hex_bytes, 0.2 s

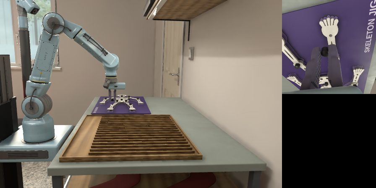R -158 235 1152, 0 100 -1, -100 0 -8, 13. Base. Camera 1173, 0 18 98, 100 -2 0

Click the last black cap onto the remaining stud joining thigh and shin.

5C7819828800800800FFF800800800
